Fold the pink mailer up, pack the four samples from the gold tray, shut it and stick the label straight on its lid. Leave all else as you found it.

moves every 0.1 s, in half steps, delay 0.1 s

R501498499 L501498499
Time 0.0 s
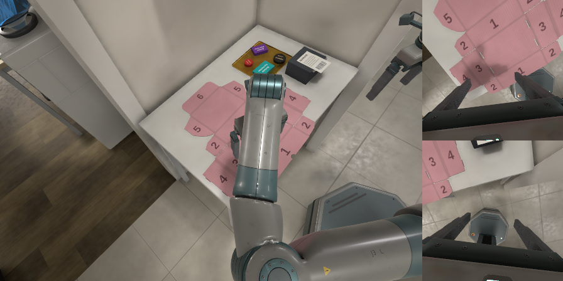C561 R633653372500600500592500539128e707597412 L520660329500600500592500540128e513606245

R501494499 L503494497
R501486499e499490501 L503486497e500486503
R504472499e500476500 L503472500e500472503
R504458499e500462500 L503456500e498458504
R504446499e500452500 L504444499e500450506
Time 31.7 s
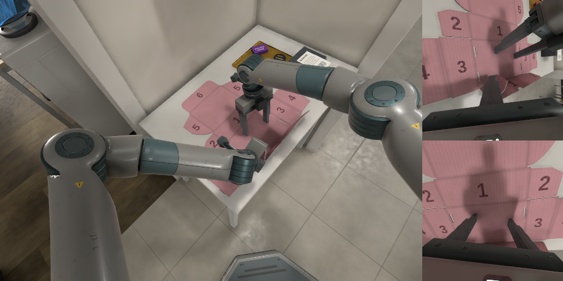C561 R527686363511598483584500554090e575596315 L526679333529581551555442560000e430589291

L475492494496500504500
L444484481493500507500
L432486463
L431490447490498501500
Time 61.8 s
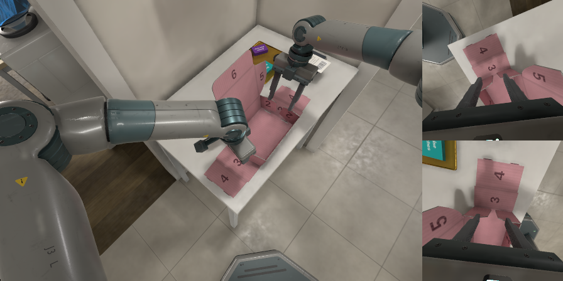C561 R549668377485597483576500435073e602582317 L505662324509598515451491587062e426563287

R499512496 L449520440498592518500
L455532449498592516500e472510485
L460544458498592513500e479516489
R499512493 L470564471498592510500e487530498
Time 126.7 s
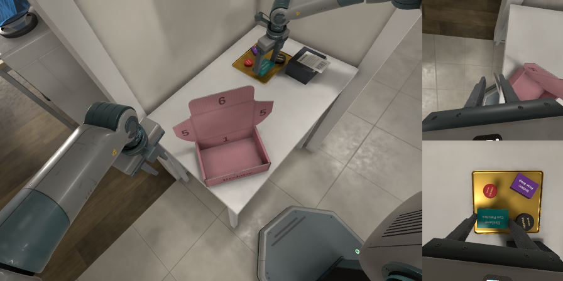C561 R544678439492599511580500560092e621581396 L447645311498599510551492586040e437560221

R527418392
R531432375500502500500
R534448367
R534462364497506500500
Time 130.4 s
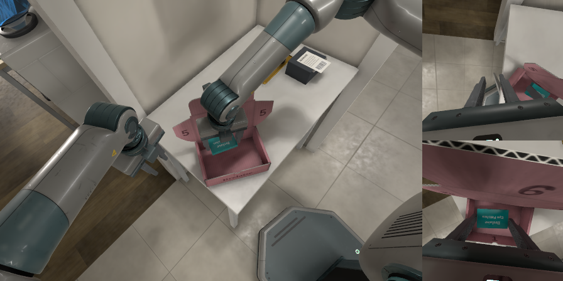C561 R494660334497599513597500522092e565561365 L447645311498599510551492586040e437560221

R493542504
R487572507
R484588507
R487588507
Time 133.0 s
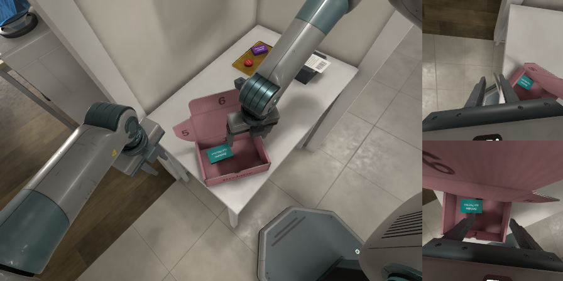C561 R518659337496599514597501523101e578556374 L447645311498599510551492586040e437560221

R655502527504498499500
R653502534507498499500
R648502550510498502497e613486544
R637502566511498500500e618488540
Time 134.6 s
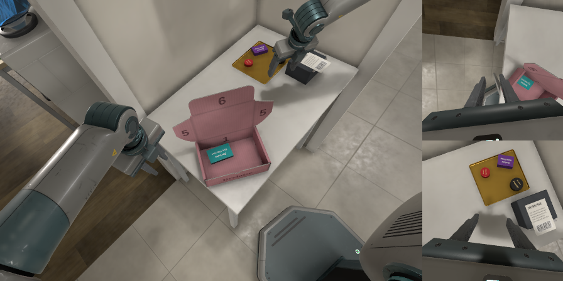C561 R554660414492596528596500527082e636559395 L447644311498599510551492586040e437560221

R474498651508500503500
R473498649
R474498648507498502500
R476502646507498502500
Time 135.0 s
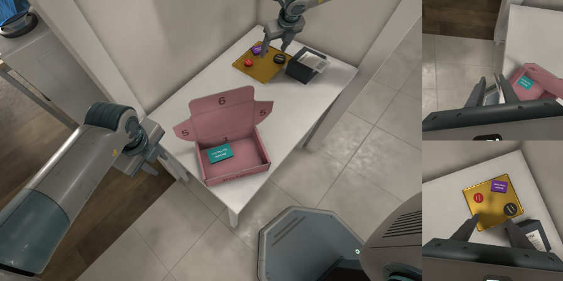C561 R550661438491595530596500527082e632564396 L447645311498599510551492586040e437560221

R477510637
R476520624507500502500
R480536601506500503500
R485552572
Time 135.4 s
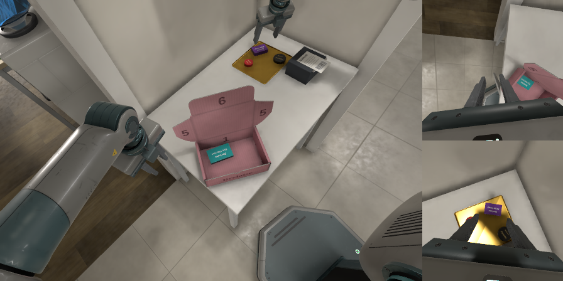C561 R545663467491594533596500528082e620574396 L447645311498599510551492586040e437560221

R490552542
R494534517
hold
R500500497503500500500
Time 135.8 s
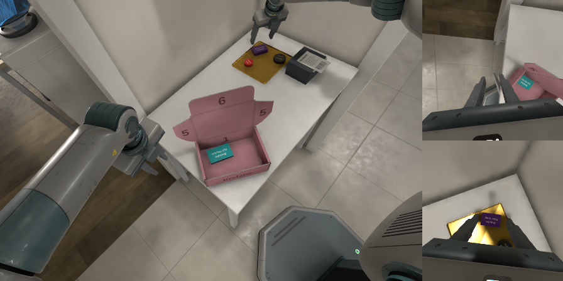C561 R544671474490594534596500528082e610585394 L447645311498599510551492586040e437560221

hold
R500498497
R500506497
R500516494
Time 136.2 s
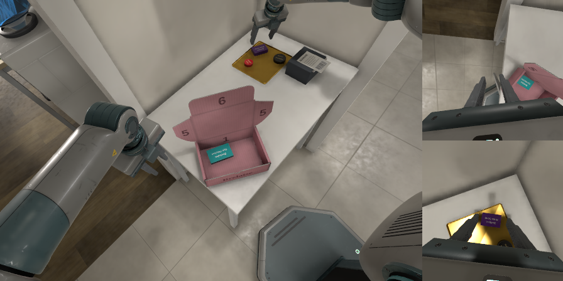C561 R544671474490593535596500528082e610585394 L447645311498599510551492586040e437560221

R500530492500498500500
R502544490
R502550490500498500500
R502546493
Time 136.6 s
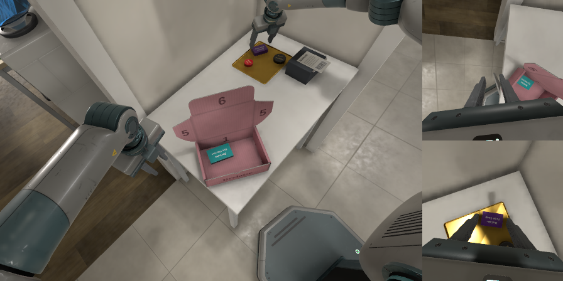C561 R543677473490593534596500529082e610588394 L447645311498599510551492586040e437560221

R502530496
R503518497
R503508497501500501497
hold
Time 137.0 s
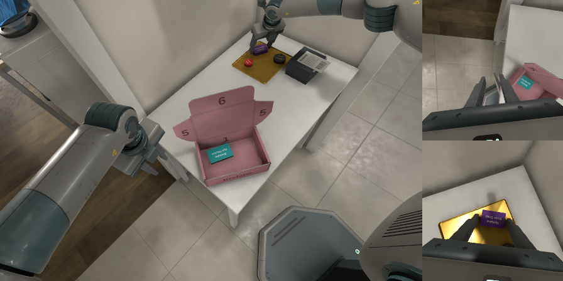C561 R543683473490593534596500529082e609593393 L447645311498599510551492586040e437560221

R504500499500500500497
hold
R503498497500500500497
hold
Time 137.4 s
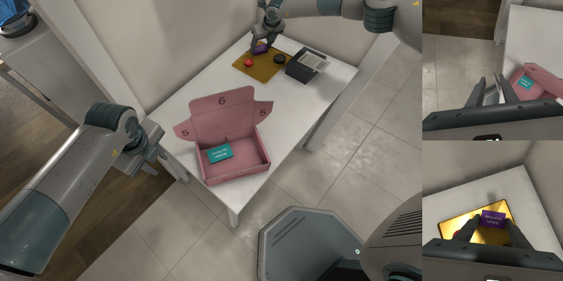C561 R543684473490593534596500529072e608593393 L447645311498599510551492586040e437560221

R503496497500500500497
hold
R503496497500500500497
hold
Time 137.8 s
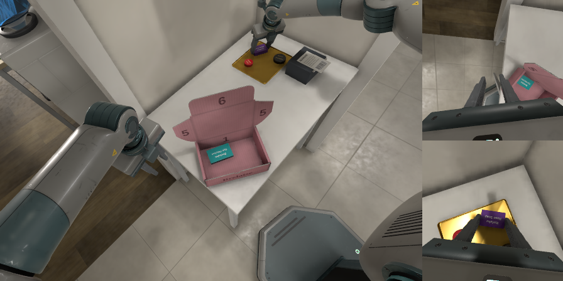C561 R543684473490593534596500529070e608593393 L447645311498599510551492586040e437560221

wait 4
R503496494
hold
hold
hold
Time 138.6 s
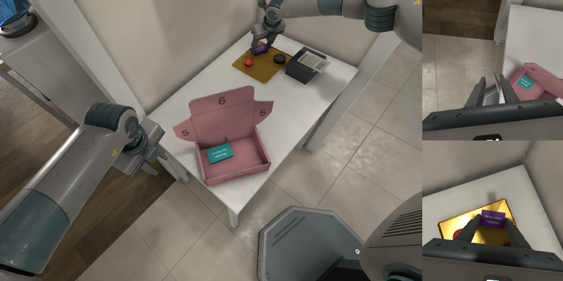C561 R543683473490593534596500529070e609593393 L447645311498599510551492586040e437560221

R503468494
R505442487
R513424461e543428514 Le500502508
R519430430e565418513
R526436405e573412511
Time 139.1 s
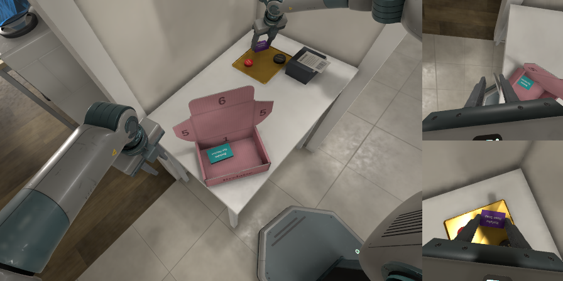C561 R544676471490593535596500529070e613586395 L447645311498599510551492586040e437560221

R529444382e576418505
R534452367e572426501
R534460358497500500500e568446499
R533466354e562468499
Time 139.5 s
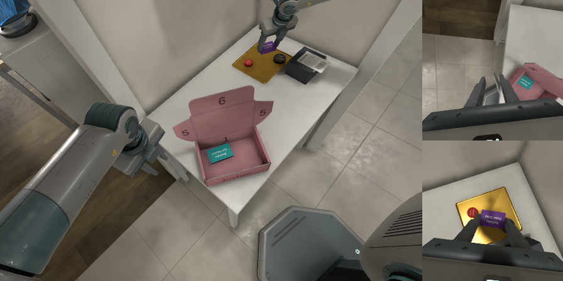C561 R548665451489593535596500529070e628569396 L447645311498599510551492586040e437560221

R529474352494500500500e551482499
R527484351493500498500e534486498
R524490351492502497500e516480496
R522496348492502497500
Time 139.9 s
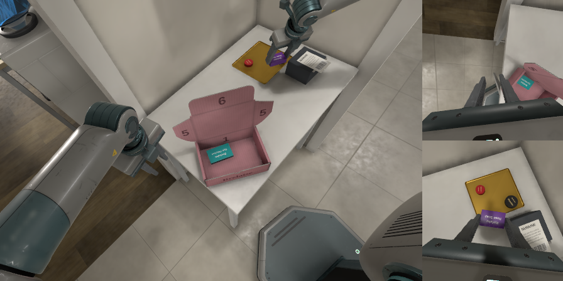C561 R553660426489593534596500529070e639563396 L447645311498599510551492586040e437560221

R522500348492502497500
R522500348492502497500
R523500349492502497500e473490498
R523498349492502497500e462492497
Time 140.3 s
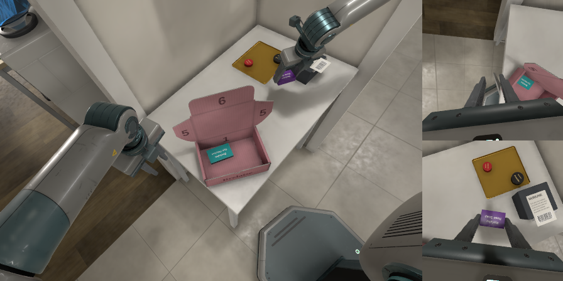C561 R557660399491595530596500528070e639561395 L447645311498599510551492586040e437560221

R522498348492502497500e455492499
R520498346492502500500e439496494
R517500346493502498500e421498492
R500500354e397498487
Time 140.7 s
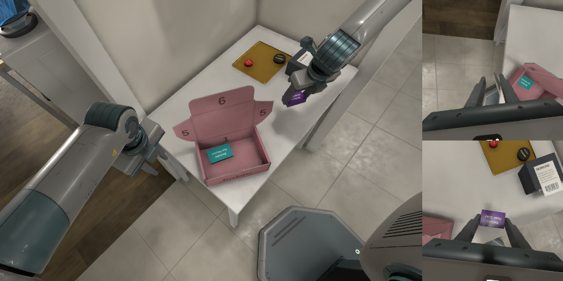C561 R561659372492596526596501527070e632559394 L447645311498599510551492586040e437560221

R466498365500504500500e357502473
R427496385506504500500e329502455
R394496408513504502500e319502439
R375496428513504502500e334502428
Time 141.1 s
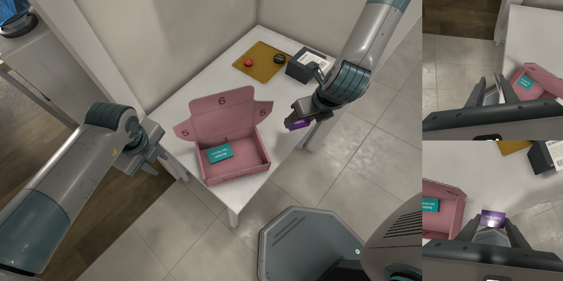C561 R556659348493596527597500525070e608558390 L447644311498599510551492586040e437560221

R368498435511504503500e352504422
R367498438508502503500
R369500437
R376500438
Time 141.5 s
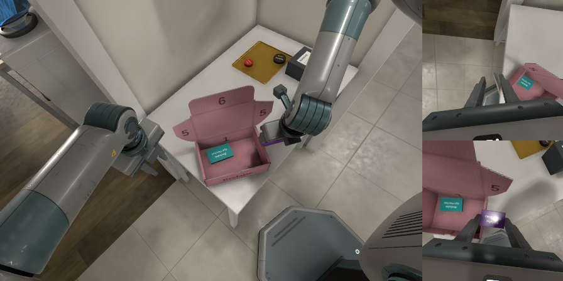C561 R532659335493594534597499522070e579559376 L447645311498599510551492586040e437560221

R391500446
R421500459
R458500479
hold
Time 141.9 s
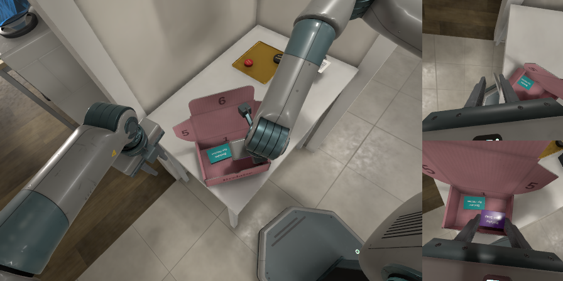C561 R512659325493593535597499522070e564562364 L447645311498599510551492586040e437560221

R500498500
hold
hold
hold
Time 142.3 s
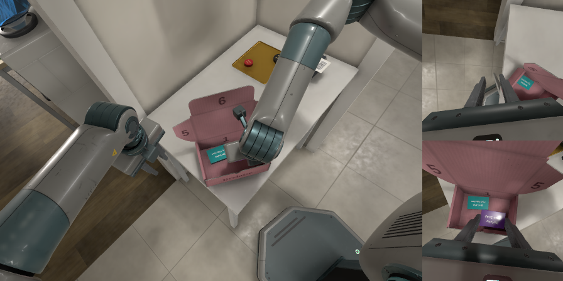C561 R510660325492593535597499523070e563562363 L447645311498599510551492586040e437560222

hold
R503498500
hold
hold
R507518502
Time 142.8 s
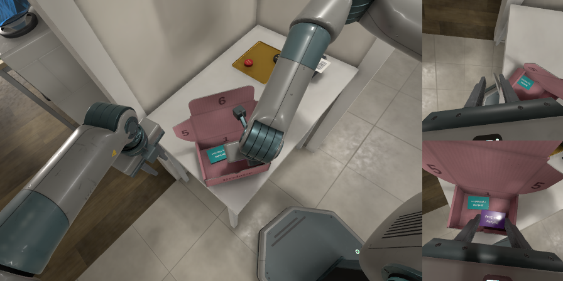C561 R510660325492593535597500523070e563563363 L447645311498599510551492586040e437560221

R511542503
R518570505
R521586505
R518586502
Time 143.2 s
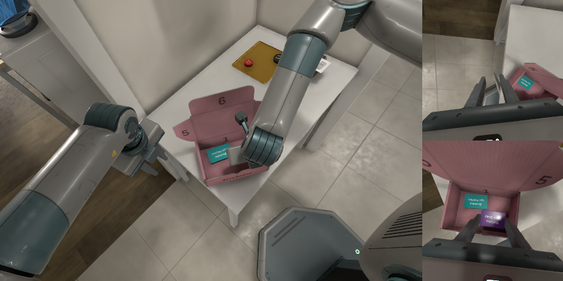C561 R511668325492593535597500523070e562567363 L447645311498599510551492586040e437560221

R513574502
R507556499e493538498
R506538500e496526498
R503522500e496514496
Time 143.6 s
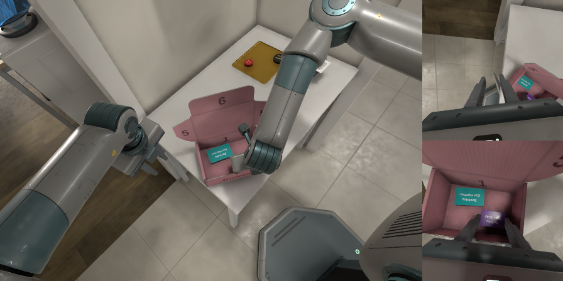C561 R513681326492593535597500523070e561577364 L447645311498599510551492586040e437560221

R503514500
hold
R501500499499500501509
hold
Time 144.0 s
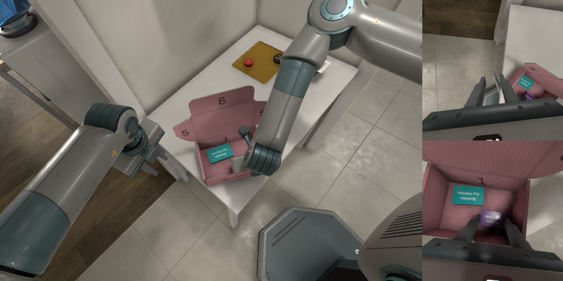C561 R513684326492593535597500523072e560579363 L447644311498599510551492586040e437561221

hold
hold
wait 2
R501470499
R499438499
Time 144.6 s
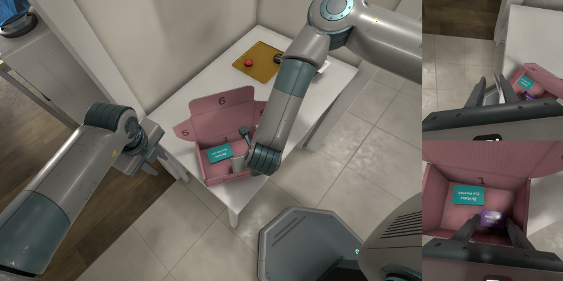C561 R513684326492593535597500523079e561579363 L447645311498599510551492586040e437561221

R493398498
R496378501
R532394519
R579428541
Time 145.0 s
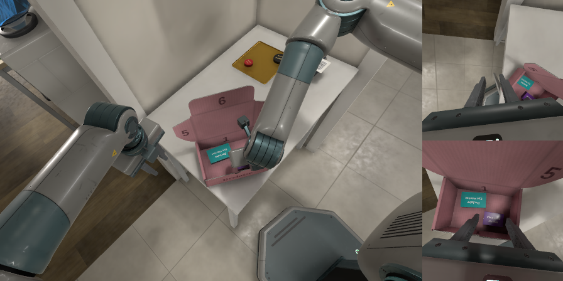C561 R512669326491593535597500523079e563568364 L447645311498599510551492586040e437561221

R617464557
R634484563497502500496e605474574
R638496562492504497500e622486580
R638500559485506495497e643494582
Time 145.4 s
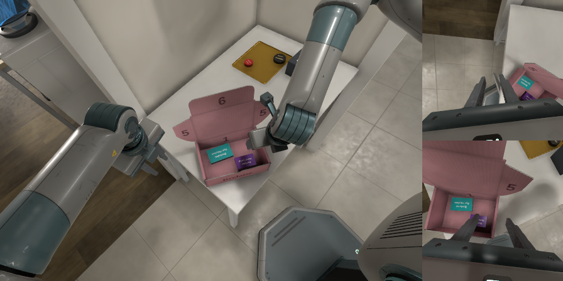C561 R529660334491594534597501523076e578560375 L447645311498599510551492586040e437561221

R638500559475510494500e670504582
R634500563472510493497
R612500584475510494500
R584502607480510494500
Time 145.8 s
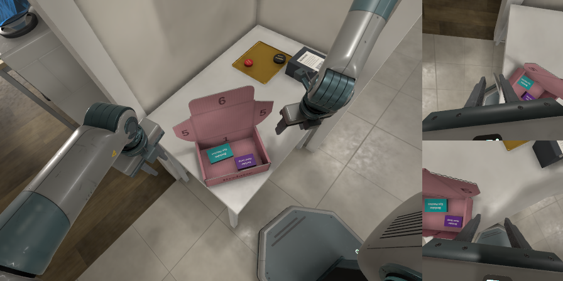C561 R553660346495597522598501518070e607559389 L447645311498599510551492586040e437561221

R548502627489508497500e641512521
R523502641496506498500
R508500646500504500500
R505500649501504499500
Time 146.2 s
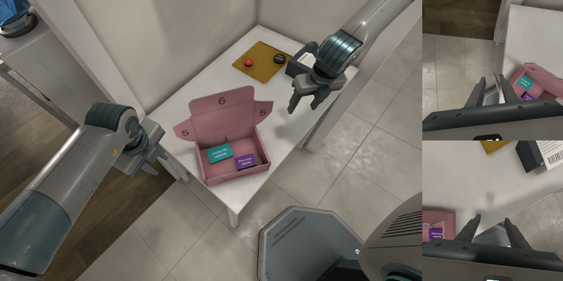C561 R564660367498599513599501513070e636562395 L447644311498599510551492586040e437561221

R505502649501504499500e541514503
R505502649503504500500e527514502
R504500647503504500500e516514502
R504500647503504500500e503516503
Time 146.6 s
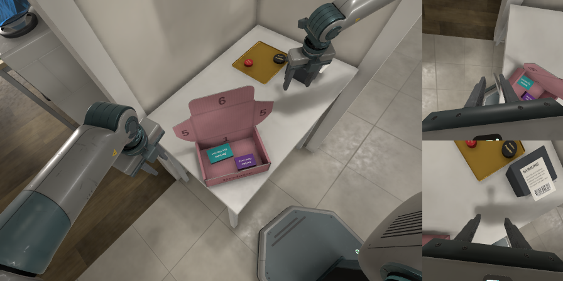C561 R565661391499599512599500511070e645564395 L447644311498599510551492586040e437561221

R504500647503504500500
R503500649503504500500
R503502649504504502500
R501504647504504502500
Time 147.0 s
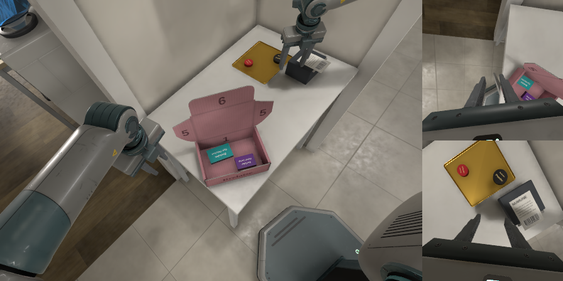C561 R566661421499599512600500508070e646568396 L447644311498599510551492586040e437561221

R500514643503504500500
R499528633503504500500
R494546602
R492556565
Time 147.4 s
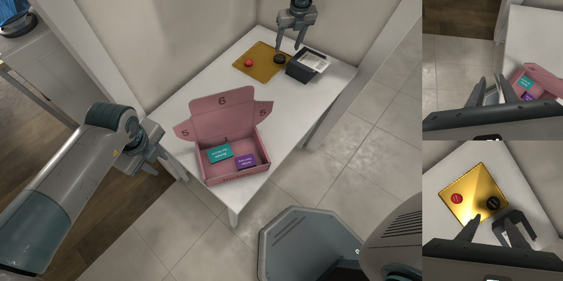C561 R566664447499599512600500506070e638574397 L447644311498599510551492586040e437561221

R492542529
R495520510
R497504500
hold
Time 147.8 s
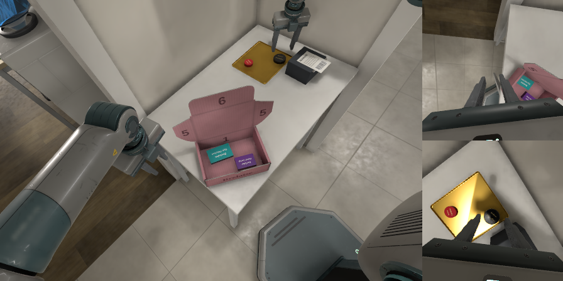C561 R565672456499599513600500505070e632581397 L447645311498599510551492586040e437561221

hold
hold
hold
R500498497
hold
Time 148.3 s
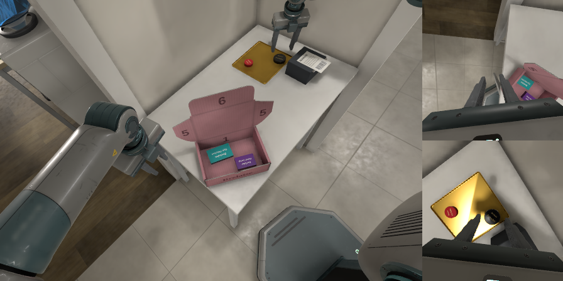C561 R565672456499599514600500505070e632581397 L447645311498599510551492586040e437561221

hold
hold
R500510497
R502522496
R502540496e483524499
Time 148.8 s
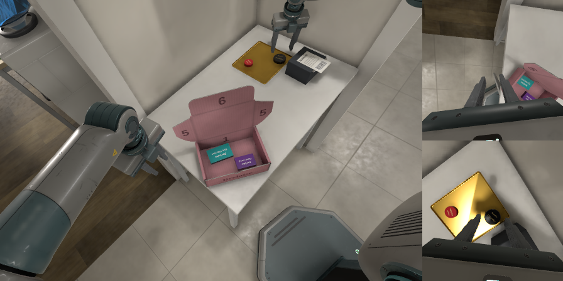C561 R564673456499599514600500505070e631581397 L447645311498599510551492586040e437561221

R503548497e483528499
R503548497e480528499
R503538497
R501524499
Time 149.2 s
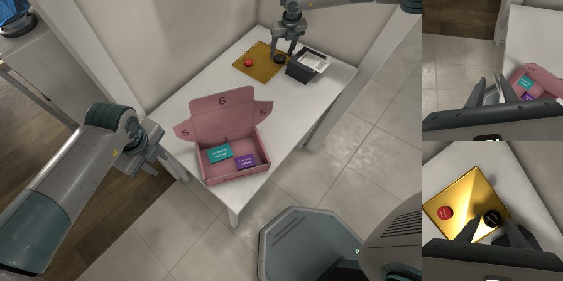C561 R565681456499599514600500505070e630585397 L447645311498599510551492586040e437561221

R501514499500500500497
hold
R500500497500500500497
hold
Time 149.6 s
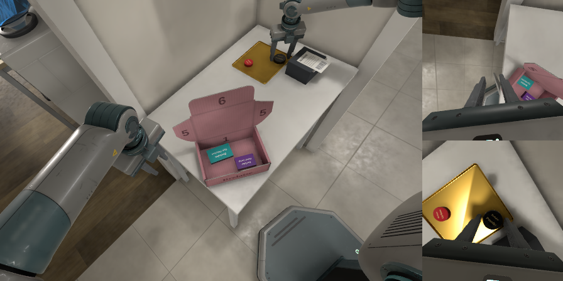C561 R564684456499599514600500505065e629587397 L447645311498599510551492586040e437561221

R503498497500500500497
hold
R501498499501500501497
hold
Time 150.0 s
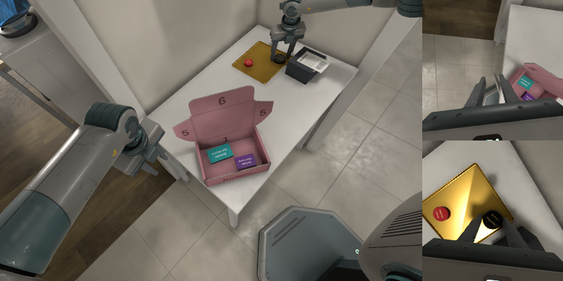C561 R565684456499599514600500505059e629587397 L447645311498599510551492586040e437561221

R501498499500500500497
hold
R501498499500500500497
hold
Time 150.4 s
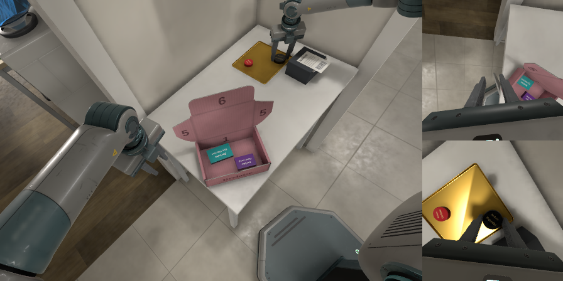C561 R564684456499599514600500505057e629587397 L447645311498599510551492586040e437561221

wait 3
R503468494
R505440485
R511416454
R522414416
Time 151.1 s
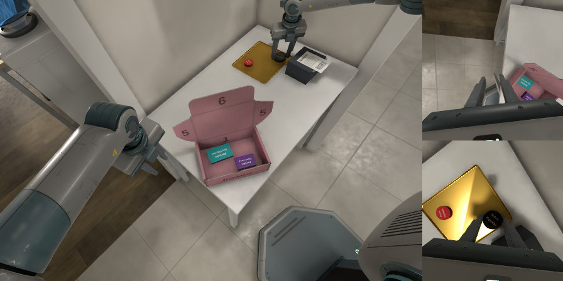C561 R565680455499599514600500505057e631584397 L447645311498599510551492586040e437561221

R529422385
R531434369e572440492
R529452352496500498500e560450490
R526466341494500497500e546460490
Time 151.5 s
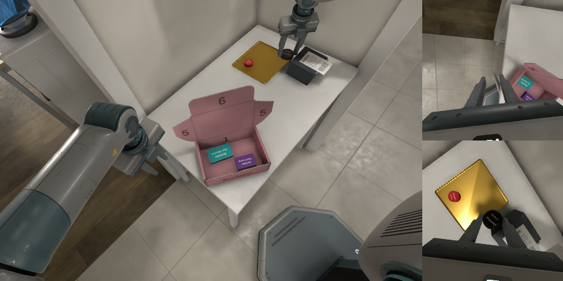C561 R568665439498599516600501506057e645572397 L447645311498599510551492586040e437561221

R518486329492500497500
R512508324490500495497
R508520330
R501512343493500498500
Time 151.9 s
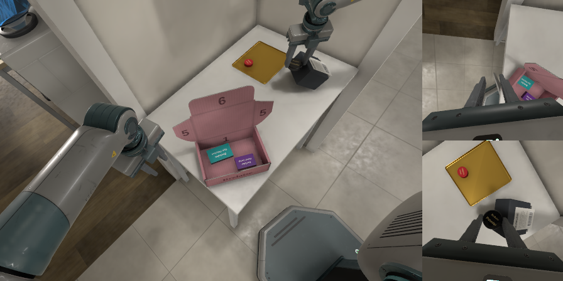C561 R568659412498599516600501509057e651565395 L447645310498599510551492586040e437561221

R492504348496498501500e459486500
R486500348497494500500
R483498348
R483498348497494500500
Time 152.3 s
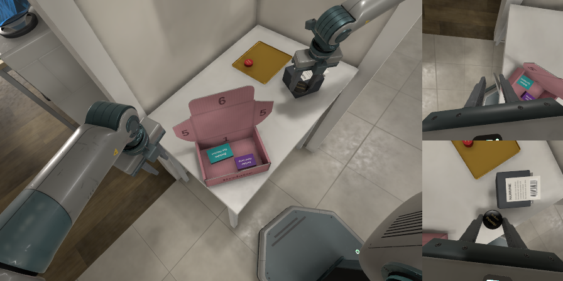C561 R568660385498599515599500510057e646563395 L448644311498599510551492586040e437561221

R480498351497494500500
R470498355497494500500e383492489
R445498371499492499500e358490480
R413496390499490499500e349490471
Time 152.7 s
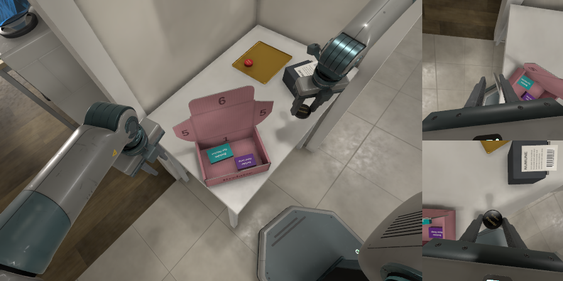C561 R564660358498599514599500514057e629561394 L447645311498599510551492586040e437561221

R387496414500490500500e353498463
R372494431499490501500e360506453
R366496442499492501500e371510451
R364496444500494503500e377514445
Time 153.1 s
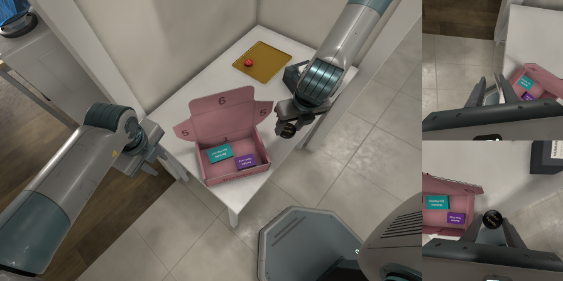C561 R545659341498599514598499520057e602560388 L447645311498599510551492586040e437561221

R364500446500496503500e382518438
R363500445e387520433
R363502445e392526429
R367500446e399526425
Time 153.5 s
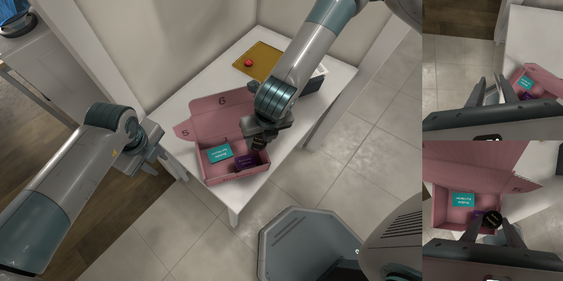C561 R520659331498599513597499522057e579562376 L447645311498599510551492586040e437561221

R383500454
R404500462
R441498476
R475498491
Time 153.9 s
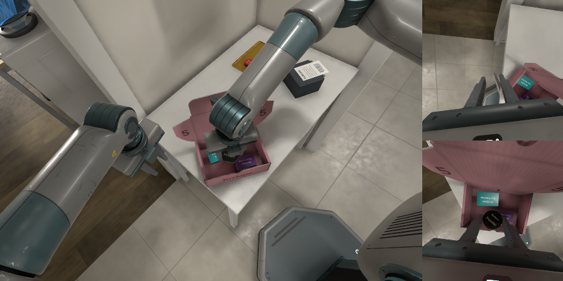C561 R498660322498599513597499522057e563566363 L447645311498599510551492586040e437561221

hold
hold
hold
hold
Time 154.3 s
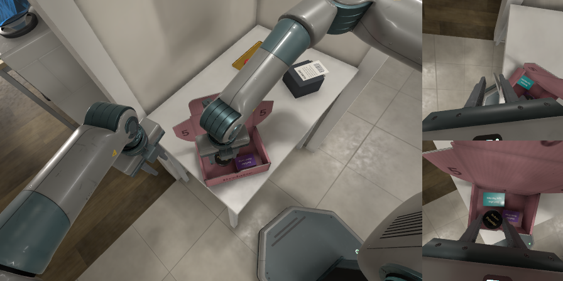C561 R494660321497599513597500522057e561567361 L447645311498599510551492586040e437561221

hold
R504498502
hold
hold
